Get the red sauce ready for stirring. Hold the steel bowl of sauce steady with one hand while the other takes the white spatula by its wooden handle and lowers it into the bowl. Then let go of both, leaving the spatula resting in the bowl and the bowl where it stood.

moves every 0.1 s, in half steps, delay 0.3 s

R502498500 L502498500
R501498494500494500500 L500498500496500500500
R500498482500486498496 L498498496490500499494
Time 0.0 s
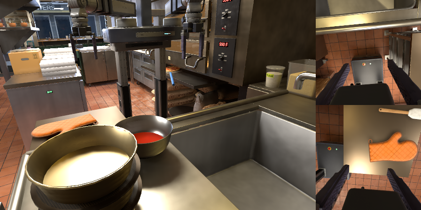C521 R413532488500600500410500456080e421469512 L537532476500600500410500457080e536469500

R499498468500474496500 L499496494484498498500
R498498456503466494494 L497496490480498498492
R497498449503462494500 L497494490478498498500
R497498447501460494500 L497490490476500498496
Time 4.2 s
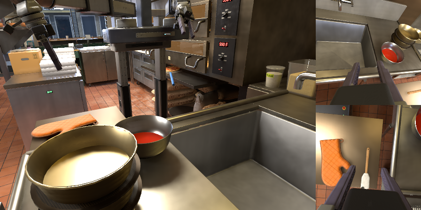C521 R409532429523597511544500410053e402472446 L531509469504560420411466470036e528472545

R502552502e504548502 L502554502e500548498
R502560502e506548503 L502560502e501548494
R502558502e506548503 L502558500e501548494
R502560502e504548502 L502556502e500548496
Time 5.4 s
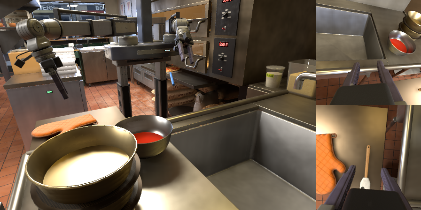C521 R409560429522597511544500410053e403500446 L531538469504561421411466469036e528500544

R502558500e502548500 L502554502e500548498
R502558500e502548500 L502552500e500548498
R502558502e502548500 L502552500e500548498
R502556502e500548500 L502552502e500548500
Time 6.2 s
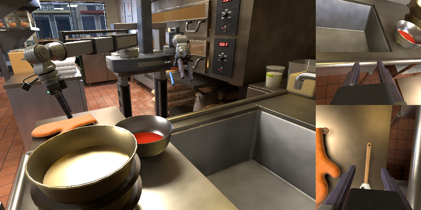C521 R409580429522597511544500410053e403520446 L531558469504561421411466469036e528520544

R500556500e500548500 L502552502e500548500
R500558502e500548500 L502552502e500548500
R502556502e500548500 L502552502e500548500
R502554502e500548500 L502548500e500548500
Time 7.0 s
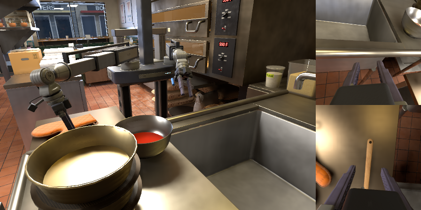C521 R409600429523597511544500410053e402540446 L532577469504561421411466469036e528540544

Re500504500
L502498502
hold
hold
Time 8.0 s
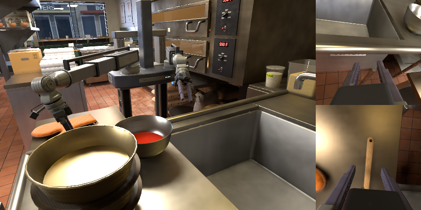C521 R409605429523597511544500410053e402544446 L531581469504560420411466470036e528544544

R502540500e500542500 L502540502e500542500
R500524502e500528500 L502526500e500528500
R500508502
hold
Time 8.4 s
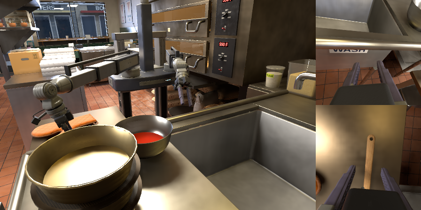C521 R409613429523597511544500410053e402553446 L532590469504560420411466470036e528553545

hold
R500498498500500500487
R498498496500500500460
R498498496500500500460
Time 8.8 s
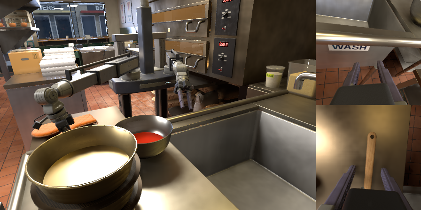C521 R409615429523597511544500410053e402554446 L532592469504560420411466470036e528554544

R500498500500500500460
R502498502500500500460
R502498502500500500460
R502498500500500500466
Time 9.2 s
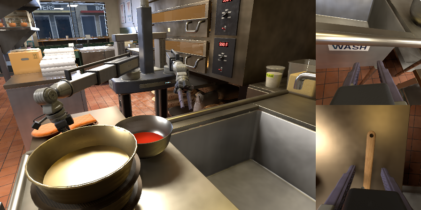C521 R408615428523597511544500410047e402554445 L532592469504560420411466470036e528554544

hold
hold
hold
hold
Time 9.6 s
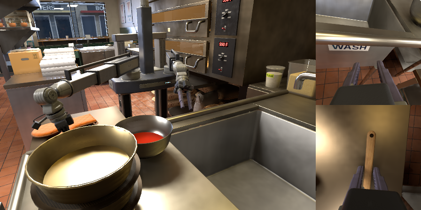C521 R409615428523597511544500410016e402554445 L532592469504560420411466470036e528554544

R502494502 L500494502
R502484502e500486500 L500484502e500486502
R500468502e500472500 L502470502e500472500
R500452500e498458498 L502454502e500458502
R500440500e496452496 L502440502e500452504
R502432500e494450495 L502434500e499450506
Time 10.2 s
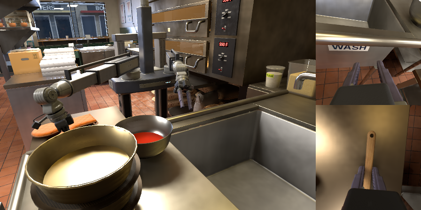C521 R409613428524597511544500410016e402552445 L531590469504560420411466470036e528552545

R502434502e496452498 L502438500e500452504
R502438502e500452500 L502444500e500452500
R502436502e500452500 L502442502e500452502
R502438500e500452500 L502444502e500452502
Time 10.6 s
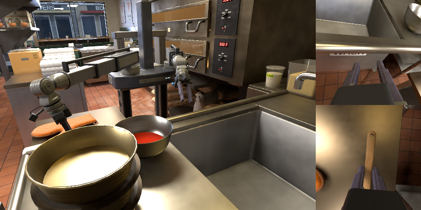C521 R409604428525596512544500410016e401542445 L531580469504558419411465470036e528542545

R500438500e500452498 L502444502e500452502
R500438500e500452500 L502446500e500452500
R502446502e504452502 L502452500e500452498
R502458502e508460505 L502466502e501460494
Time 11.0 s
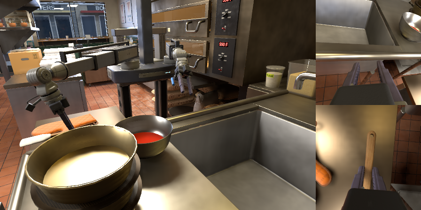C521 R409593428525596512544500410016e401532445 L531570469504558419411465470036e528532545

L502482502
hold
hold
hold
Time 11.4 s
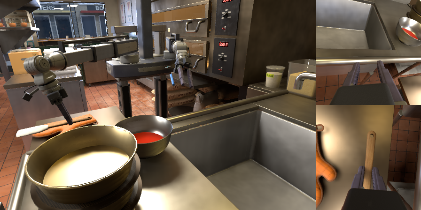C521 R408585428524597511544500410016e402524445 L532562469504560420411466470036e528524545

hold
R518494500494504495500 L499498492
R536492497491510489500 L496498482
R555486493486516481500 L495498469500502500500
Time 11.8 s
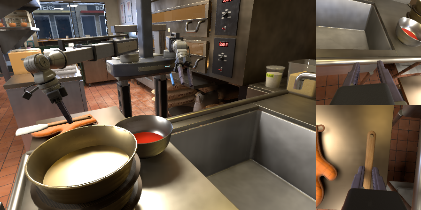C521 R409585428524597511544500410016e402524445 L532562469504560420411466470036e528524545

R565480488482520474500 L493498463
R572474487481520472500 L494498459
R572470485483520470500 L492498459500502500500
R572464483483520470500 L492498459
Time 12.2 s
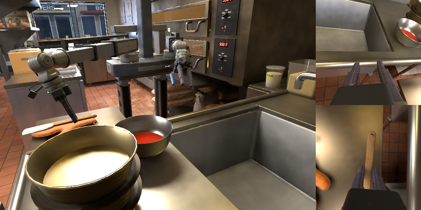C521 R418583427535594501534488407016e403524450 L530562464504560420411466470036e528524539

R568460480483520470500 L492498459
R568456480483520470500 L492498457
R564452480485520468500 L490498457500502500500
R564448480485520468500 L490498457
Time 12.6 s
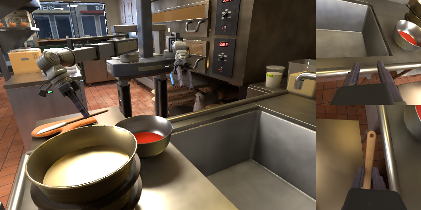C521 R432577423552584484517472406016e407524457 L529562455503560420410466471036e527524531

R562444480485518468500 L490498457498502500500
R560440480485518468500 L490496457498502500500
R556438477487518467500 L490498457
R554434477487518467500 L490498455500502502500
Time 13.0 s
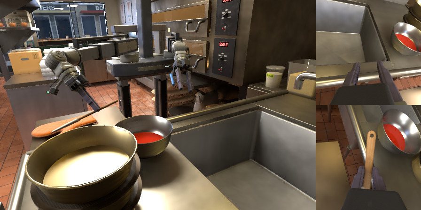C521 R444568419566569469497461408016e411524463 L526562446502560420410466472036e525524522

R552432479487516467500 L490498455
R550430481487516467500 L488498455500502500500
R546428478489518467500 L486496455
R544426478489518467500 L486496453500502500500
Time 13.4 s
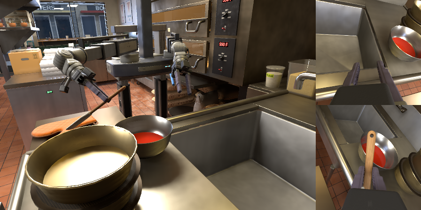C521 R455556414575549455477456413016e415524467 L524562437501560420410466473036e524524512

R542426478489518465500 L487496451500502500500
R538426479489516465500 L487498451500504500500
R536426477489516465500 L485498450
R532428477491516467500 L485496450
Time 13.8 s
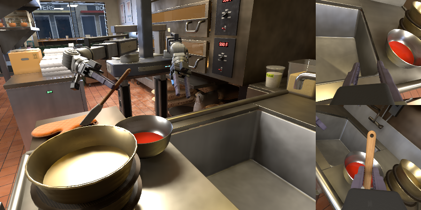C521 R464542410578528443457458420016e421524470 L521562427500560420410466474036e522524503

R530428477491518465500 L483496448
R530430477493518465500 L483496446500502500500
R529434475493518465500 L481498444500504500500
R527438472495518465500 L479496442
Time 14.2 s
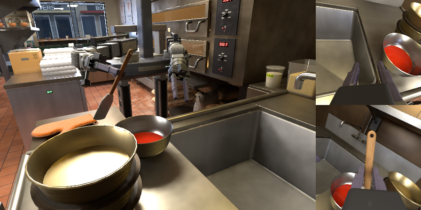C521 R470529405575506434439466428016e428524471 L518562417499560420409466476036e520524492

R527442470497520466500 L478496438
R531448469499520466500 L476496435500502500500
R533456467501520468500 L476496433500504500500
R533468469503518472500 L477496442
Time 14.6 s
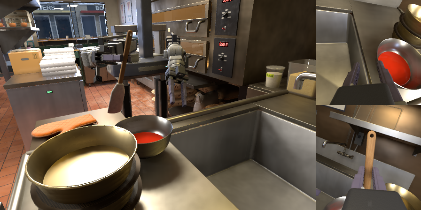C521 R476517399565488425424481437016e438524471 L514562405498560420409466477036e517524480

R529480475504516480500 L482496452
R519488486503510488500 L489496473
hold
hold
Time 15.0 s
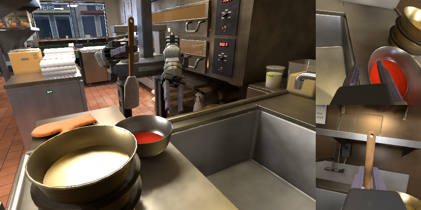C521 R482511392552478417415497447016e450524470 L509562393496560420408466479036e514524468

hold
hold
hold
hold
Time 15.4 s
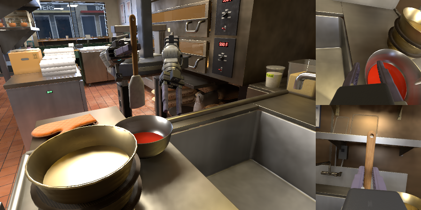C521 R483511392550478416414500449016e451524469 L509562391496560420408466479036e513524467

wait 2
L494522501514506501496
L488546501530510501492
L488558499538512500500
L492554501538512498490
L496544504532510499500
L500530504526508500500
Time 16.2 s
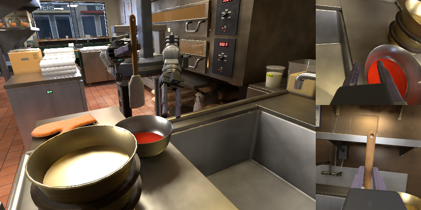C521 R483511392550478416414499449016e451524470 L507568391493569428408468479036e514524460

L502516504516506500500
hold
hold
L502496504500498500474
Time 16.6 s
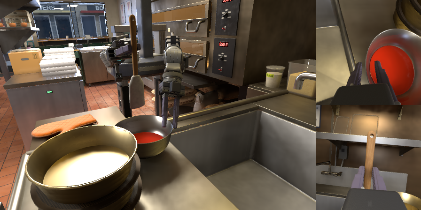C521 R483511392550478416414499449016e451524469 L506576391489582444406473479026e515524451

hold
L500496502500500500500
hold
hold
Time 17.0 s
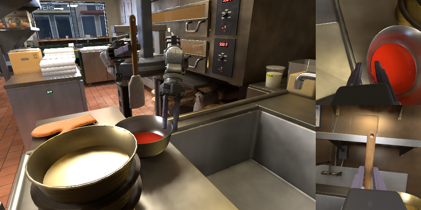C521 R483511392550478416414499449016e451524470 L506577391489583446406474479026e515524451

L502496502
hold
hold
R507514493508500505500
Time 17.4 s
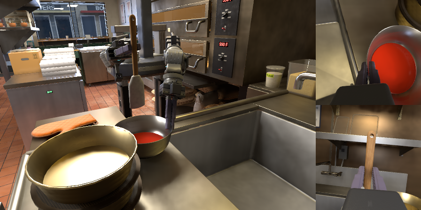C521 R483511392550478416414499449016e451524469 L506577391489583446406474479003e515524451

R514534481515500507500
R521554468523500512500
R524568462529500517500
R526576458532500519500
R526578460532500519500
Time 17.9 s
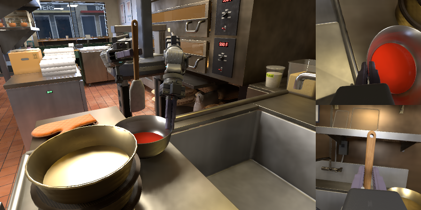C521 R485517388551487415414500449016e453524467 L506577391489583446406474479003e515524451

R526578460532500519500
R526578460532500519500
R526578462532500519500
R525576464532500519500
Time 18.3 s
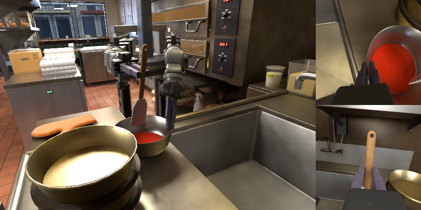C521 R490532379551512415414500449016e457524458 L506577391489583446406474479003e515524451

R523574464532500519500
R521574464532502519500
R519570466532502519500
R521566470532500519500
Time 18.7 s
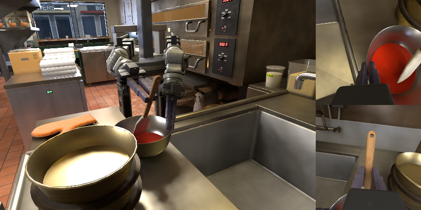C521 R495547371548536420414500448016e463524447 L506577391489583446406474479003e515524451

R517558473529500517500
R514548479525500514500
R511534487519500512500
R509522493513500507500
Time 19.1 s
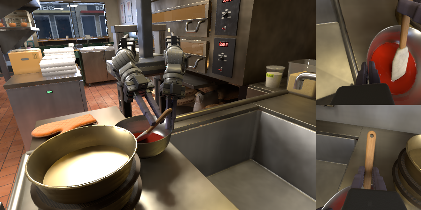C521 R499561365542558430414500449016e469524434 L506577391489583446406474479003e515524451

R504510496
R502500500502500500500
hold
hold
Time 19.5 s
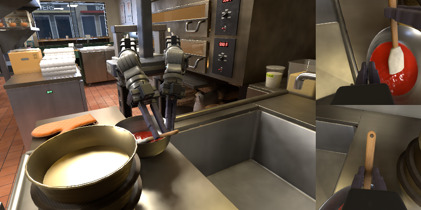C521 R500567362538568437414500449016e473524427 L506577391489583446406474479003e515524451

R500494502498500500524
R500494502
hold
hold
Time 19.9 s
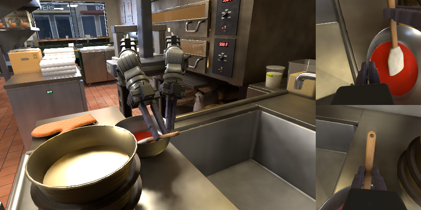C521 R500567362538567437414500449016e473524427 L506577391489583446406474479003e515524451

hold
hold
hold
hold
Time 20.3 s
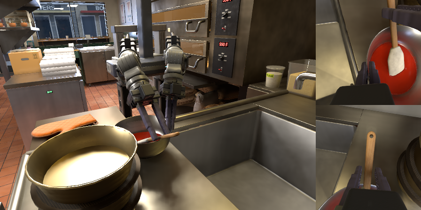C521 R500567362538567436414500449036e473524427 L506577391489583446406474479003e515524451

R502488502496500498500 L502496502500500500533
R500474504489500493500
R497456508481500488500
R495440514473500485500
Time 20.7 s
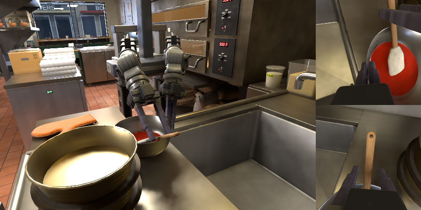C521 R500566362538567436414500449040e473524427 L506577391489583446406474479003e515524451

R492428521467500483500
R487422531466500481500
R478420540466500481500
R471418552468500481500
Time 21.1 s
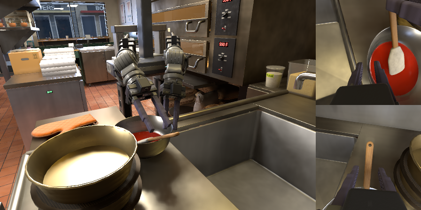C521 R499557364544551426414500449040e469524435 L506577391489583446406474479032e515524451

R466420565468500481500 L502486502492498499500
R461424577471500483500 L506468503478494498500
R454434584475500486500 L508452505468490499500
R449446590479500488500 L509444509464488499500
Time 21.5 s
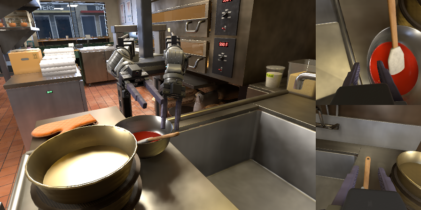C521 R494542373549528417414500449040e461524450 L506576391489582444406474479036e515524451

R447458593485500493500 L510438517462488498500
R449470596488500495500 L511434529462488496500
R454480588 L513432549462488496500
R461486575496500498500 L514432570464488499500
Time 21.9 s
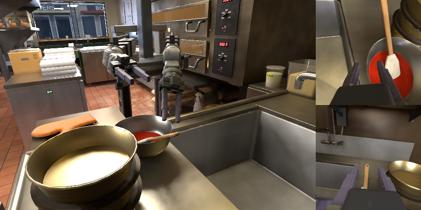C521 R483532390551512414414500449040e451524469 L508567392495567426407470479036e513524464

R473492550 L513440580470490499500
R488496525 L511452575476492498500
R497498506 L509470553486496499500
L506484527
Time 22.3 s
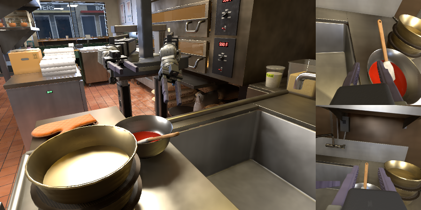C521 R475529405551508414414500449040e445524484 L510555404503548412408466479036e511524484

hold
L502498500500500500500
hold
hold
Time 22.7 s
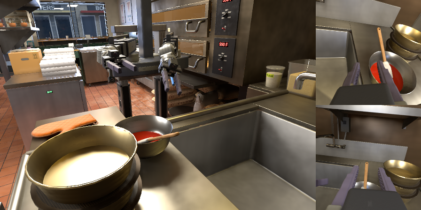C521 R475529405551508414414500449040e444524484 L511551411504542409408466480036e511524493

hold
hold
hold
hold
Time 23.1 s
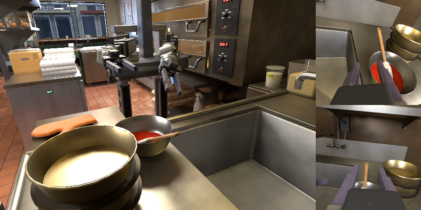C521 R475530405551508414414500449040e444524484 L511551411504542410408466479036e511524493

hold
hold
hold
hold
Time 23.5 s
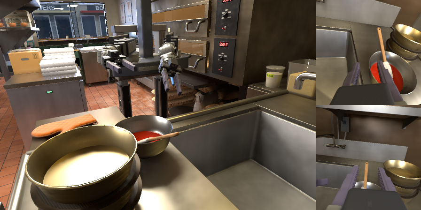C521 R475530405551508414414500449040e444524484 L511551411504542410408466479036e511524493

hold
hold
hold
hold
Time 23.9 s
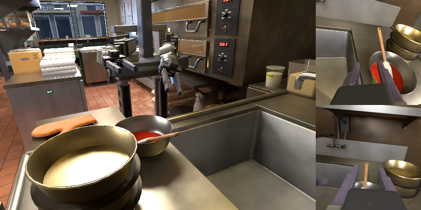C521 R475530405551508414414500449040e444524484 L511551411504542410408466479036e511524493

hold
hold
hold
hold
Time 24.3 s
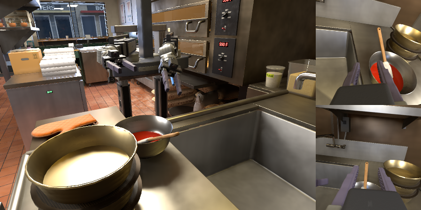C521 R475530405551508414414500449040e444524484 L511551411504542410408466479036e511524493

done
